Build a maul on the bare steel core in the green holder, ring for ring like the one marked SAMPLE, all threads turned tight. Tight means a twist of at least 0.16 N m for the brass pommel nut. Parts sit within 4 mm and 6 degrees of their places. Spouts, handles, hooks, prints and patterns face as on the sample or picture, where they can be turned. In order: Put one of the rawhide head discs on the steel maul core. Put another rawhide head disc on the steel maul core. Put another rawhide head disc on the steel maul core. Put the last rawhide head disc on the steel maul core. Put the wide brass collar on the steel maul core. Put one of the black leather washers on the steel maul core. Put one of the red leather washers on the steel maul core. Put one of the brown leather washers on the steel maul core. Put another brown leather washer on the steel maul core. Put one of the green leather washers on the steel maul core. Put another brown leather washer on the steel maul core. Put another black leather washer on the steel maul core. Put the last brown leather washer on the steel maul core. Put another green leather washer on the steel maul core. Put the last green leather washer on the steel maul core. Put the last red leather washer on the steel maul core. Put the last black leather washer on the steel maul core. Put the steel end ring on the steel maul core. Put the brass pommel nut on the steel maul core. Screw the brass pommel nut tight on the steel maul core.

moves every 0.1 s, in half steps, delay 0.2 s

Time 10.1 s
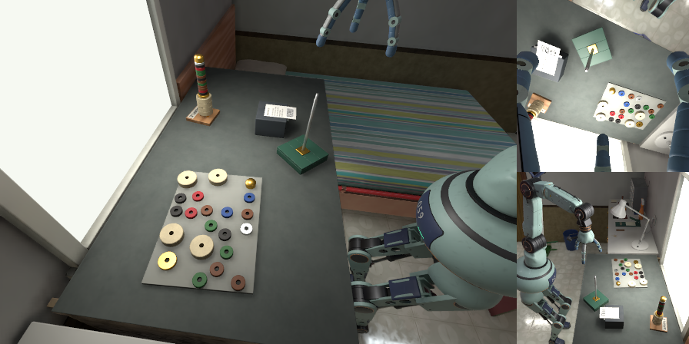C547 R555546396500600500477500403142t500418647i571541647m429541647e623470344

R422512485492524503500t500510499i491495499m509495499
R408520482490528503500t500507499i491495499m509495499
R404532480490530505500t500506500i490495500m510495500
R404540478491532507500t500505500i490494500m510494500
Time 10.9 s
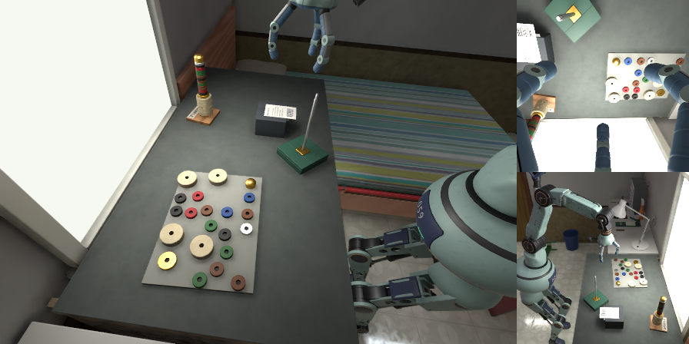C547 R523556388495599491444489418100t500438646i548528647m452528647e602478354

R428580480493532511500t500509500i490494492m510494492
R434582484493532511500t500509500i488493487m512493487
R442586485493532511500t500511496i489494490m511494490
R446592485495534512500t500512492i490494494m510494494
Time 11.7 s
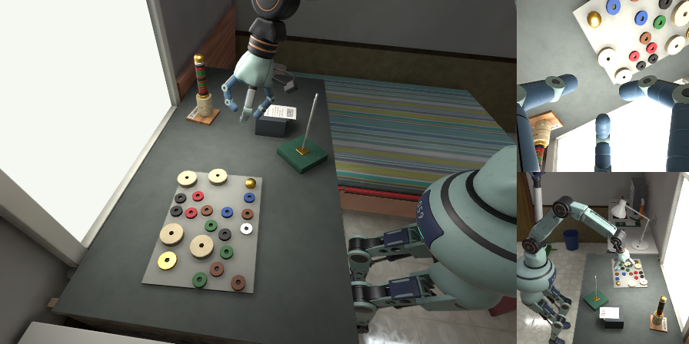C547 R494591379476596487415473456043t500463639i522513633m478513633e581493359

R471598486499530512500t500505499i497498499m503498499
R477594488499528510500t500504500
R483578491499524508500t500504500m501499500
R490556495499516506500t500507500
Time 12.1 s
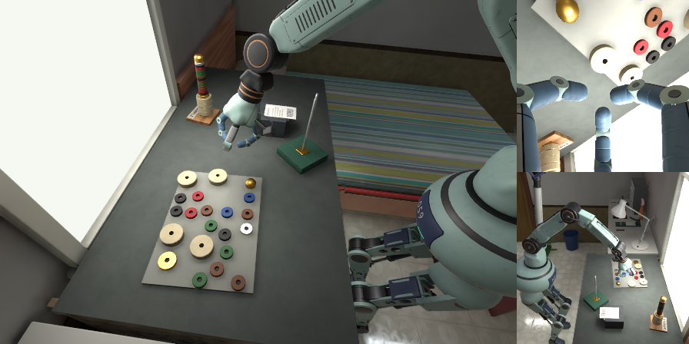C547 R485613376466594492409465477024t500474633i515509633m486509633e572502359

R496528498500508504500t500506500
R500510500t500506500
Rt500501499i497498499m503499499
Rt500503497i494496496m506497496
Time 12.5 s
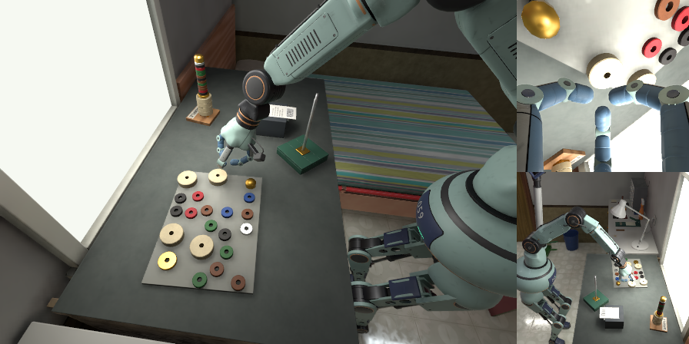C547 R482626374462592495408461490017t500481633i514508632m486508633e567509359

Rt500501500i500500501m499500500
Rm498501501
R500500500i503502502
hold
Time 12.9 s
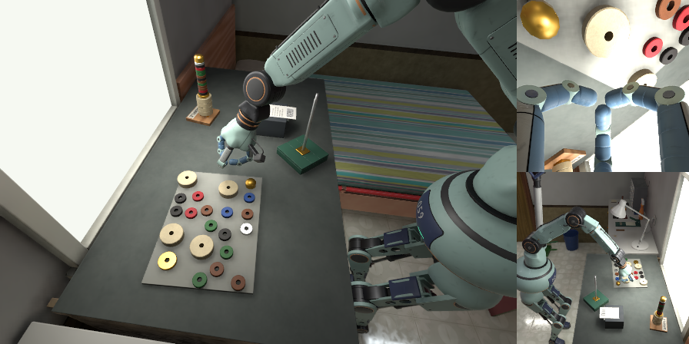C547 R482626374461592496408461490010t500485631i510506630m490506631e567509359

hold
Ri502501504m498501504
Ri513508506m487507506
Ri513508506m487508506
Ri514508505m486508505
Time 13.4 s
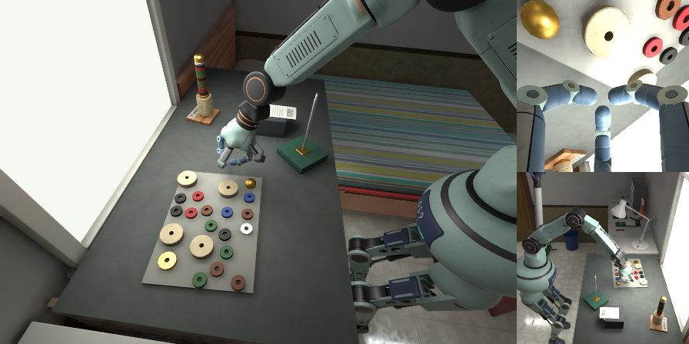C547 R482626374461592496408461490016t500484633i514508635m486508635e567509359

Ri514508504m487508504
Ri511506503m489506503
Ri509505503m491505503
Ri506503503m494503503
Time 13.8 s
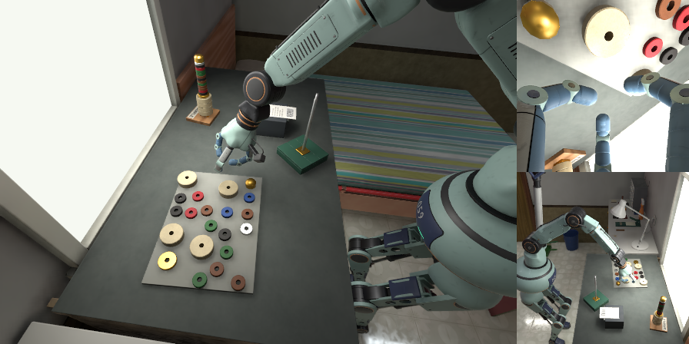C547 R482626374461592496408461490043t500484633i532518641m469518641e567509359

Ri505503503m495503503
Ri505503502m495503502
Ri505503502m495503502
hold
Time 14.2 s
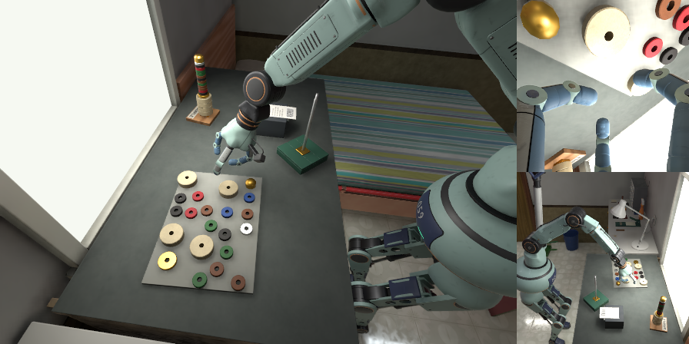C547 R482626374461592496408461490055t500485633i540523645m460523645e567509359

R500500498500502500500
R505502490500516502500
R510506481500530500500
R510506475500534498500
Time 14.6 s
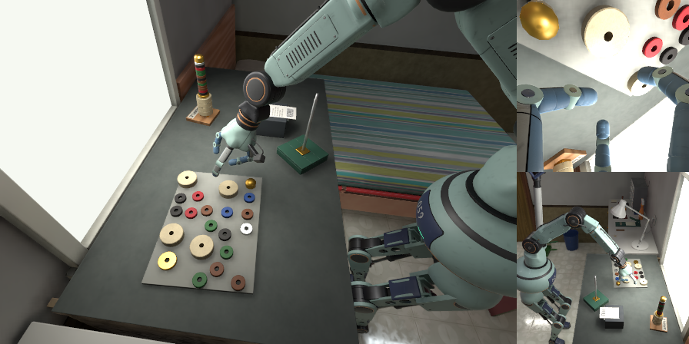C547 R483626374461592497408461492062t500485633i544525646m456525646e567509358

R510506475500536500500
R510506475500536500500
R508506475500536500500
R508506475500538500500
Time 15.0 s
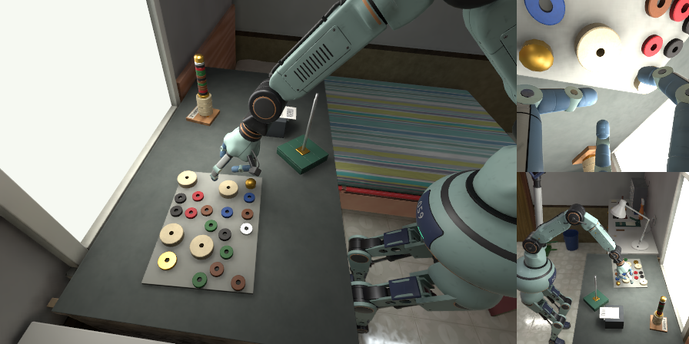C547 R485627369461592507409461516062t500485633i544525646m456525646e568506354

R508506477500538500500
R506506477500536500500
R506506477500536500500
R506504477500538500500
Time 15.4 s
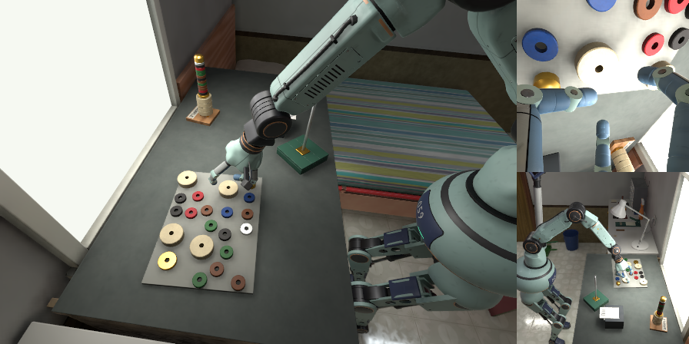C547 R487629364465592517417461540062t500485633i544525646m456525646e567506348

R504504480502538500500
R504506478500536500500
R506506479500534500500
R503504488500520500500
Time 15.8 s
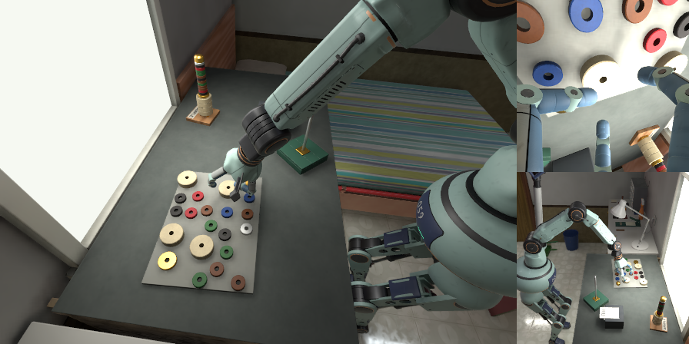C547 R488630360471592526431461561062t500485633i544525646m456525646e565507343

R502500496500506500500
R500500500
R500500500
R500504500
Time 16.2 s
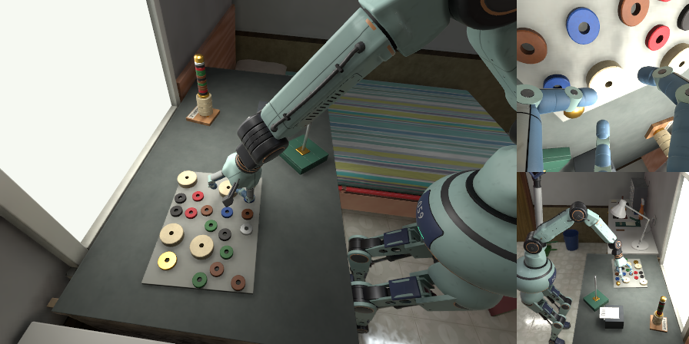C547 R489630357474592530439461569062t500485633i544525646m456525646e564509340

R500520504
R501538506
R500540504
R500532502
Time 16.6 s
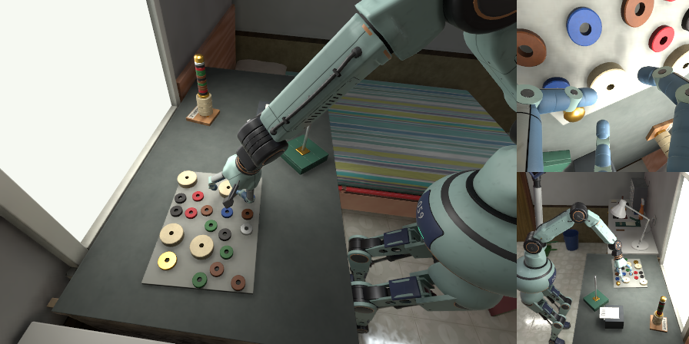C547 R489633358474592529439461569062t500485632i544525646m456525646e563510340

R500518500
hold
hold
Ri492495500m510495500
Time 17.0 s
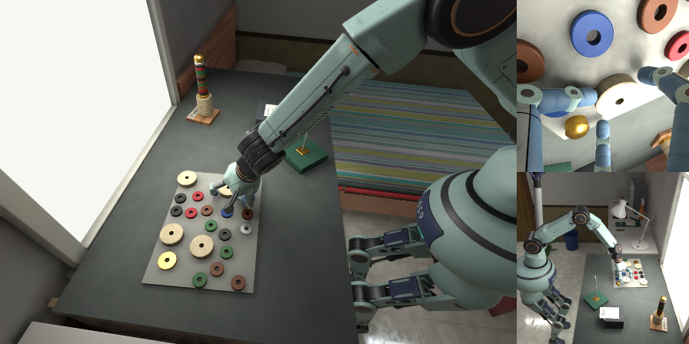C547 R489639358474592529439461569062t500485632i544525646m456525646e561514340

Ri488493500m512493500
Ri488493500m511493500
Ri489494500m509494500
Ri489494500m508496500
Ri489494499m511495499
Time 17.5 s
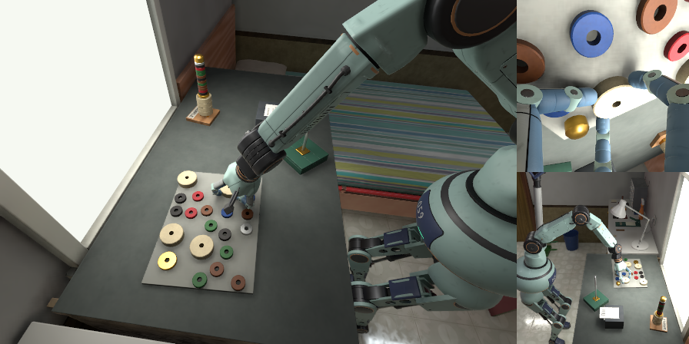C547 R489639358474592529439461569047t500484633i534520647m466519647e561514340

Ri489495499m513496499
hold
Ri489497498m512497498
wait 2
R502484502
R504462504500502500500
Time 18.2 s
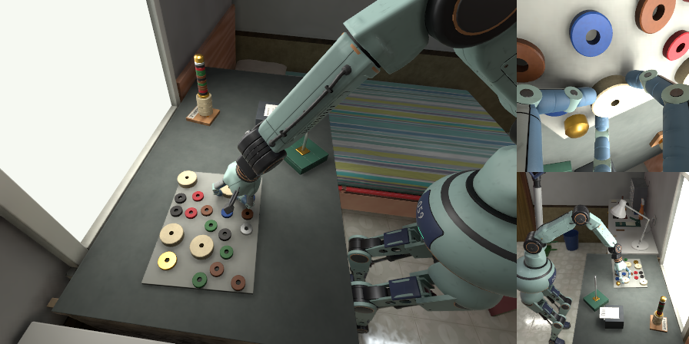C547 R489639358474592530439460569045t500484633i534518648m468517648e561514340

R513436509500508500500
R525420516500512500500
R536414523500516498500
R545414530498518498500
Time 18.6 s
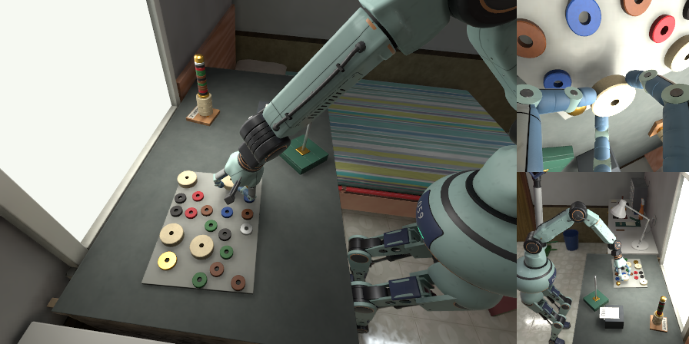C547 R491628360475592531442460571045t500484633i534517648m468517648e565508341

R549416534500520500500
R551416536500520500500
R555420537500520498500
R558422541500520498500
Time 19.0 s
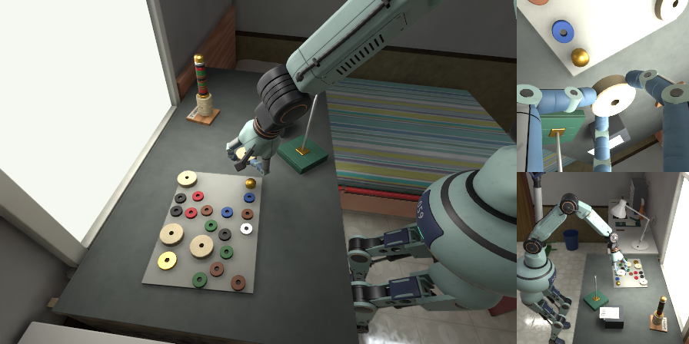C547 R501609367479592533452461578045t500484633i534517648m468517648e576494343

R560426541500520498500
R562430543500520498500
R564432545502520500500
R566436547502520500500
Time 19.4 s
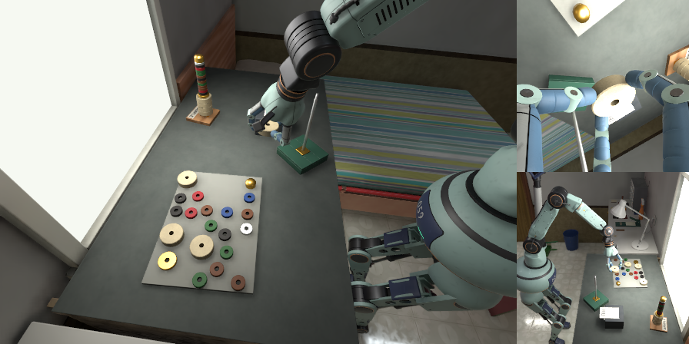C547 R514593376484592535464461585045t500484633i534517648m468517648e591483345

R571440550500520498500
R573446552500520498500
R573458552500520498500
R573470550500518498500
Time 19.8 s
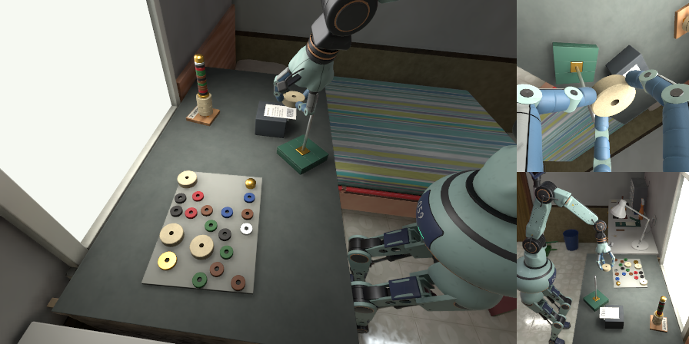C547 R529579387490592537477461589045t500484633i534517648m468517648e605476345

R562482545502514500500
R547494534502512500500
R524500518
hold
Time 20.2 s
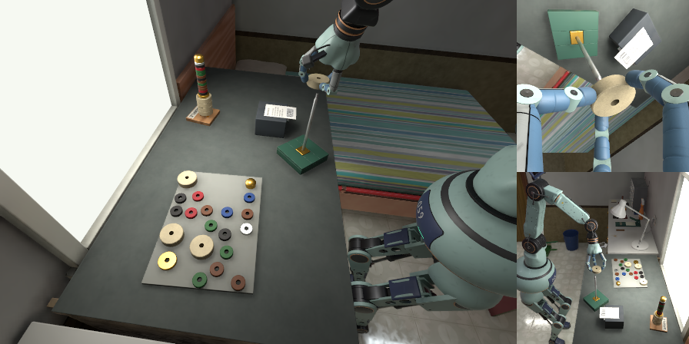C547 R543573398494592539488461591045t500484633i534517648m468517648e616472345

R500500500
hold
hold
R498504500
R498508500
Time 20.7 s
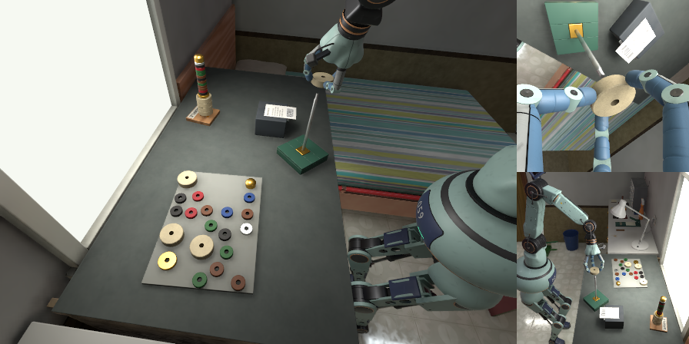C547 R545573399495592539489461591045t500484633i534517648m468517648e617472345

R498510500
R498512500
R496512500
R496510500
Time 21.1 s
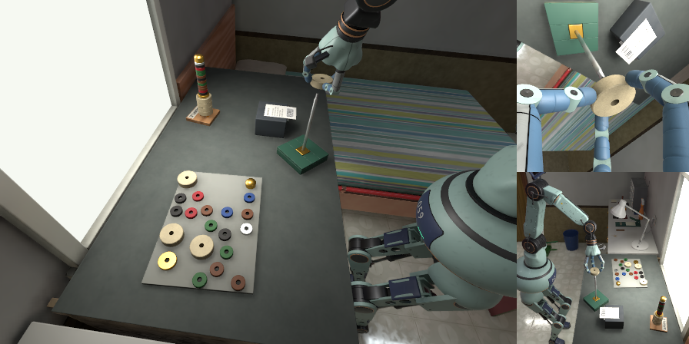C547 R545575399495592539490461591045t500484633i534517648m468517648e616472345

R498510500
R500512500
R500512500
R500512500
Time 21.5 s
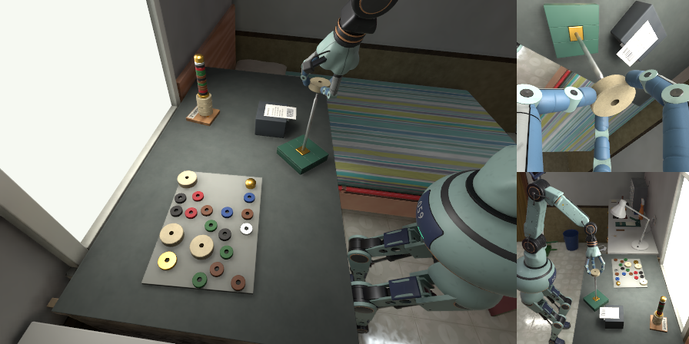C547 R544577399495592539489461591045t500484633i534517648m468517648e614472346

R500510500
R500510500
R500512500
R500512500
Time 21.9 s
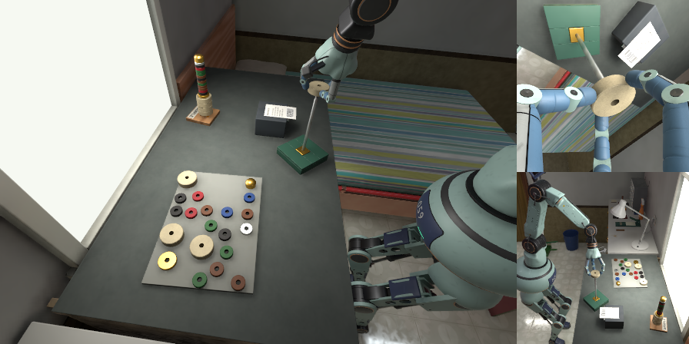C547 R544580399495592539489461591045t500484633i534517648m468517648e613473346

R500510500
hold
hold
R500500500
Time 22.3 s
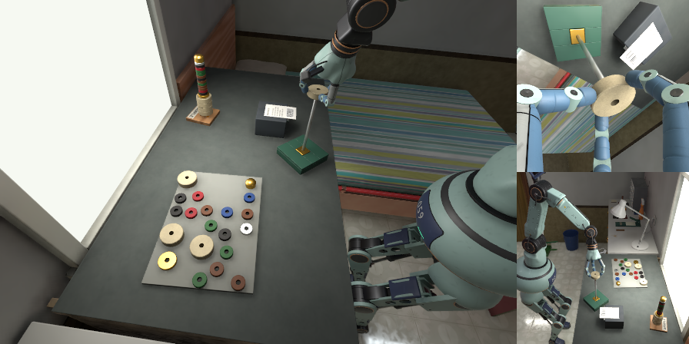C547 R545582399495592539490461591045t500484633i534517648m468517648e612473347

hold
R500502500
R500516500
R500534500
R500554500
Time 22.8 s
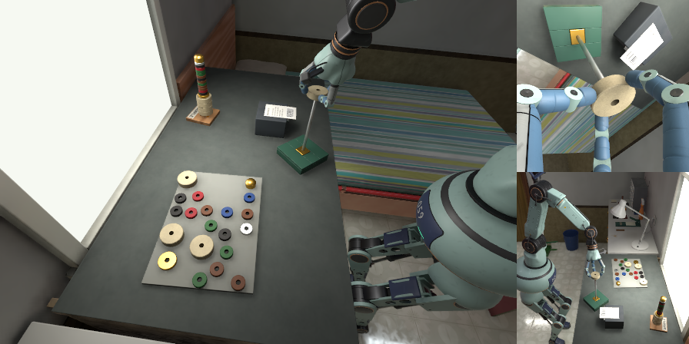C547 R544583399495592539489461591045t500484633i534517648m468517648e612473347

R500568500
R500576500
R500580500
R500584500
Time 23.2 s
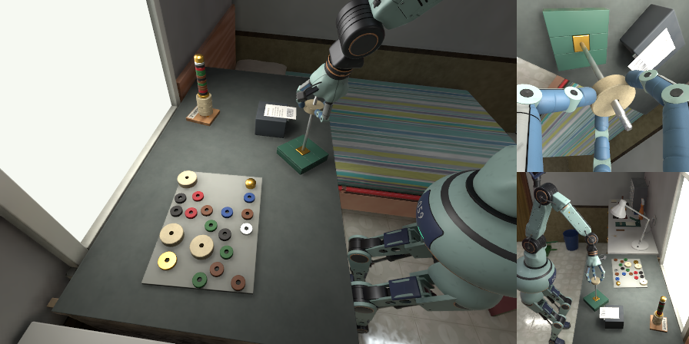C547 R544596399496592539489461591044t500484633i534517648m468517648e605476350

R500584500
R500584500
R500580500
R500574500
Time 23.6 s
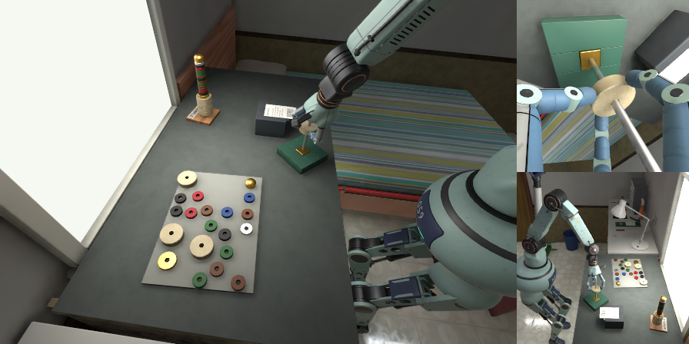C547 R544614399496592539489461592044t500484633i534517648m468517648e593483355

R500564502
R500546502
R500530500
R500516500
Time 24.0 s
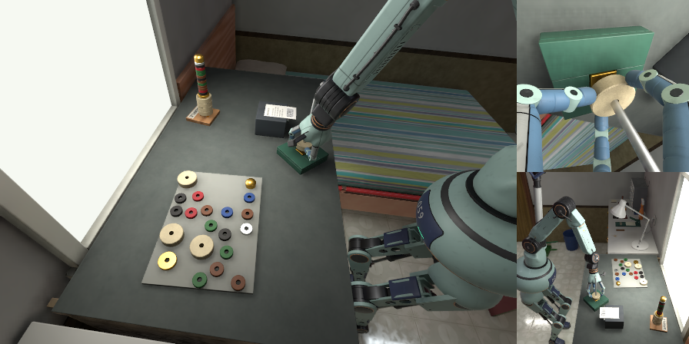C547 R545630399496592538489461592044t500483633i534517648m468516648e582493359

hold
hold
R500500502500502500500t500500499i510506500m490506500
Rt500500499i514508500m486508500
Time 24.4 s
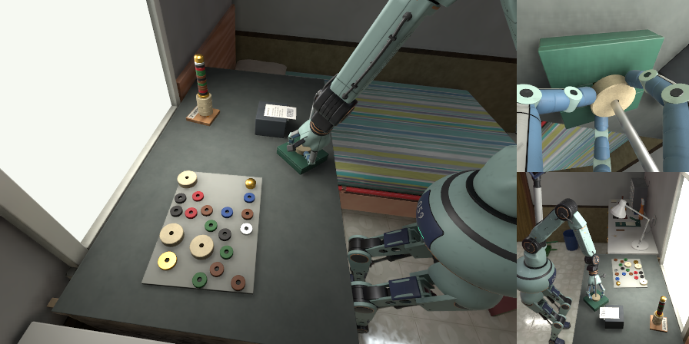C547 R545633399495592539489461592044t500483633i533517648m468516648e579495360

Rt500501500i515509500m485509500
R500500500t500501501i509505500m489506500
Rt500501500i501500500m498501500
Ri496498500m502498500
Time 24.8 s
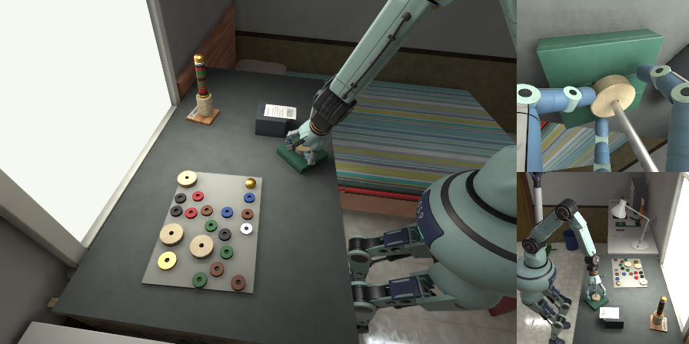C547 R545633399496592539490461592065t500483633i546525648m455524648e579495360

Rm504498500
Ri497498500
hold
hold
R499490486
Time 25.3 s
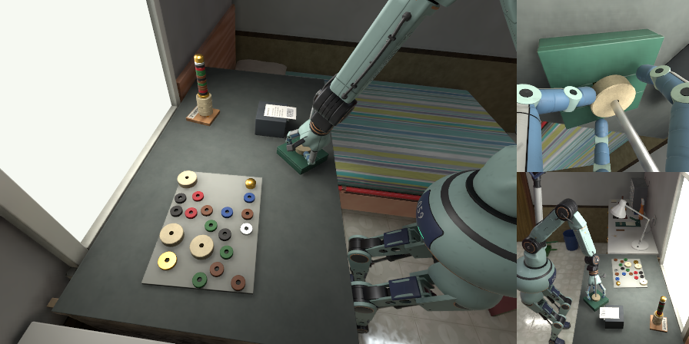C547 R545633399496592539490461592062t500483633i544523648m456523648e579495360

R495480468500498500500
R476474450500492500500i500501499
R453476440500484500500m500501499
R431482446500478500500i500502499
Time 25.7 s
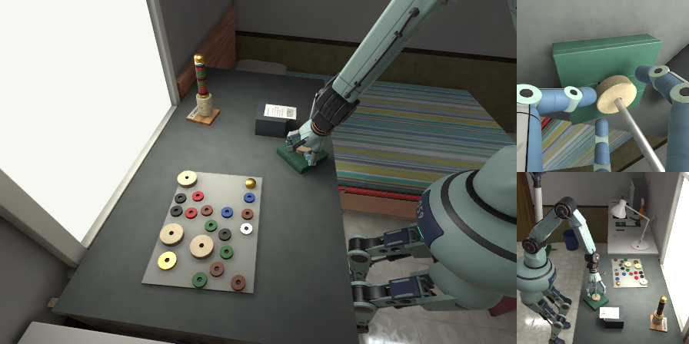C547 R544630394495592539489461591061t500484633i544523648m456523648e581494358

R416488455500474498500m500502499
R408492462500472500500i500501499m500501499
R405494468500472500500m500501499
R403496472500470500500
